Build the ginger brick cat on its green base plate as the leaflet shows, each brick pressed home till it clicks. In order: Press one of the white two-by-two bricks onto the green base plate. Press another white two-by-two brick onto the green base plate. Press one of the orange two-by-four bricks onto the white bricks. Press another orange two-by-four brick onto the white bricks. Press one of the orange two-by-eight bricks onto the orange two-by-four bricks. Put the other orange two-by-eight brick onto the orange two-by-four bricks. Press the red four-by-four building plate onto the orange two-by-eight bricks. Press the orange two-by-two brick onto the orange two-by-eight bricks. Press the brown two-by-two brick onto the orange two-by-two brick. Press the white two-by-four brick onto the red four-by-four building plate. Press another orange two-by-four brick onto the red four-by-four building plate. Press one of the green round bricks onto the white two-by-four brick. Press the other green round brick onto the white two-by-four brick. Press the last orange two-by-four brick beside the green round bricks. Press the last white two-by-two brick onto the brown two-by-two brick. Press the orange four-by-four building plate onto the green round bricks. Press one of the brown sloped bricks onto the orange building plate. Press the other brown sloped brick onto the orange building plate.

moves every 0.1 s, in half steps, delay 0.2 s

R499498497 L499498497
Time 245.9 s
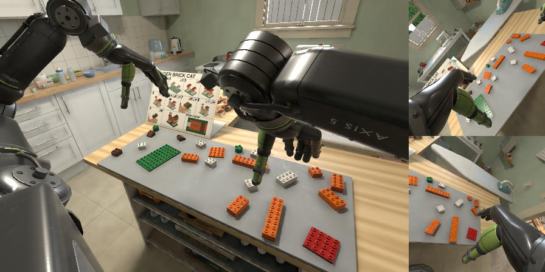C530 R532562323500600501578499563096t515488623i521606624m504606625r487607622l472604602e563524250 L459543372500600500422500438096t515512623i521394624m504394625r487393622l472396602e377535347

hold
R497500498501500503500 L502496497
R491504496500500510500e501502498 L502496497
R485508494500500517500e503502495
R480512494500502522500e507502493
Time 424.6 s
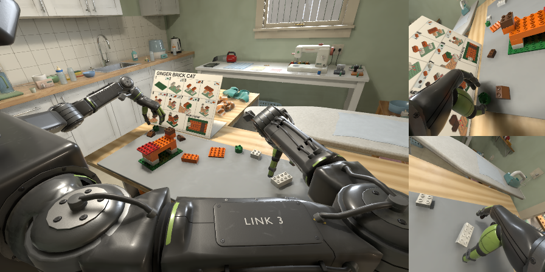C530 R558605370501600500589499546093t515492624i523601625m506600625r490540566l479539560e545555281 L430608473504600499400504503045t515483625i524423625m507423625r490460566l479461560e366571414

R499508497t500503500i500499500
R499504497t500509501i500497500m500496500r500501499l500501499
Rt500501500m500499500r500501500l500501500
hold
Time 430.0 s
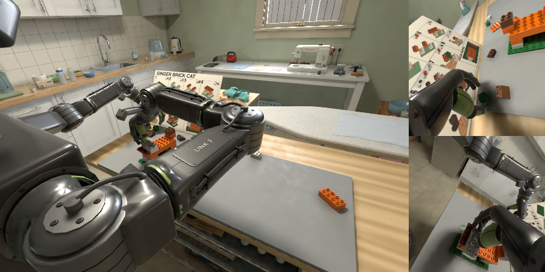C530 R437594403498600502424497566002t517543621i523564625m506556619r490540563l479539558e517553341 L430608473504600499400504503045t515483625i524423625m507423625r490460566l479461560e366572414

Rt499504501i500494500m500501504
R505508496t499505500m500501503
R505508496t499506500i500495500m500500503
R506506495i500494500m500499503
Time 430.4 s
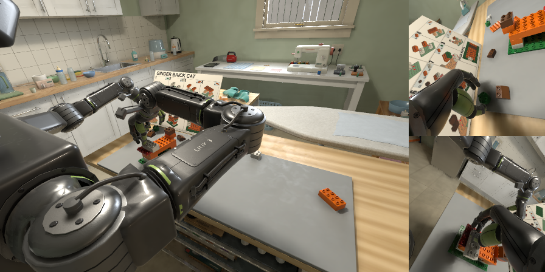C530 R437593403498600503424497565006t516538625i524560625m506557623r490540566l479539560e517552341 L430608473504600499400504503045t515483625i524423625m507423625r490460566l479461560e367572414

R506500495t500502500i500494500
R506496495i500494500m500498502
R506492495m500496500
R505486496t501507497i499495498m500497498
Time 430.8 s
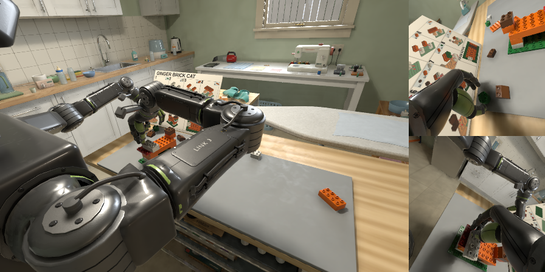C530 R437593403498600503424497565000t515543625i524554626m506555625r490540566l479539560e517552341 L430609473504600499400504503045t515483625i524423625m507423625r490460566l479461560e367572414

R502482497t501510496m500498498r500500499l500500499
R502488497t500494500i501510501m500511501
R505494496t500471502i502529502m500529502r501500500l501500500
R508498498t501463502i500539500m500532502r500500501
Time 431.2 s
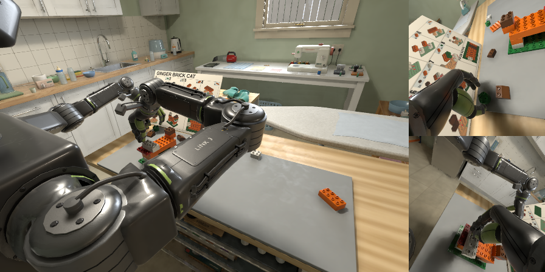C530 R438590402499600502424498565000t515544624i524551626m506553624r490540566l479539560e517551341 L430608473504600499400504503045t515483625i524423625m507423625r490460566l479461560e366572414

R508498498t500464499i500530499m500523500l500500501
R509498497500498500500i498517498m500516499
R509498497m500509499
R511498498498498499500
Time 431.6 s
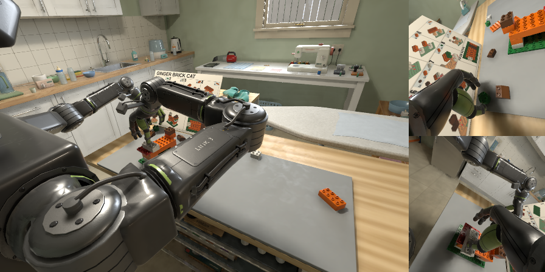C530 R439590403499600502424498565060t516511626i525587627m506584627r490540566l479539560e518551340 L430608473504600499400504503045t515483625i524423625m507423625r490460566l479461560e366572414

R511498498
R511498498
R511498498
R511498498500498500500
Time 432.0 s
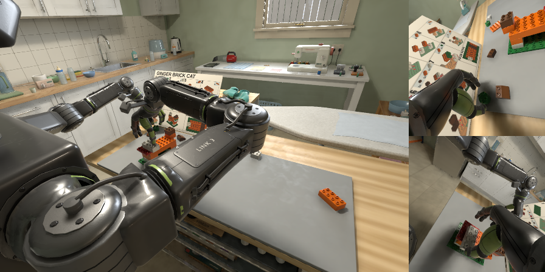C530 R441590403499600501423499564077t515501624i524593626m506593626r490540566l478539560e519551340 L430608473504600499400504503045t515483625i524423625m507423625r490460566l479461560e366572414

R509498497
R508498496
R507498497
R507498497
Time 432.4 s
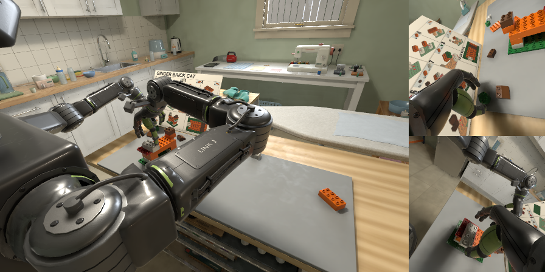C530 R444590403499600501423499564077t515501624i524593626m506593626r490540566l478539560e520552339 L430608473504600499400504503045t515483625i524423625m507423625r490460566l479461560e366572414

R504498498499498502500
R502498497
R502500497500500500500
hold
